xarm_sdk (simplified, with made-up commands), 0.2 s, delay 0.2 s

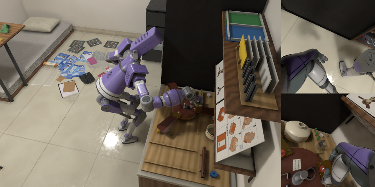R 466 -509 892, 4 -12 -99, 96 27 1, 17, tips 17 25 106, 17 69 108, 7 44 74, -10 40 66. L 122 313 439, -59 -53 -61, -65 -12 75, 96, tips 15 12 123, 21 -106 124, 4 -106 125, -13 -107 122. Base. Camera -235 -1502 2181, 18 68 -71, 96 -27 -1
right.set_servo_cartesian([466.3, -508.7, 892.2, 179.3, 7.0, 105.4])
right.set_gripper_position(149)
right.move_thumb(16.7, 24.6, 106.1)
right.move_index(17.0, 69.1, 107.6)
right.move_middle(6.6, 43.8, 73.8)
right.move_ring(-9.9, 40.1, 65.6)
left.set_servo_cartesian([122.3, 312.7, 438.5, 129.0, -15.7, -60.7])
left.set_gripper_position(850)
left.move_thumb(15.1, 12.0, 123.1)
left.move_index(21.1, -105.7, 124.2)
left.move_middle(4.0, -106.2, 125.3)
left.move_ring(-12.5, -106.9, 121.6)
base.move(0.0, 0.0, 0.0)

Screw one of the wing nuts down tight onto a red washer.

right.set_servo_cartesian([466.0, -508.8, 927.7, 179.4, 7.0, 105.4])
right.set_gripper_position(152)
right.move_thumb(16.7, 24.1, 106.5)
right.move_index(16.9, 69.1, 108.1)
right.move_middle(6.6, 43.8, 73.9)
right.move_ring(-9.9, 40.1, 65.7)
left.set_servo_cartesian([122.3, 312.7, 438.8, 129.0, -15.7, -60.7])
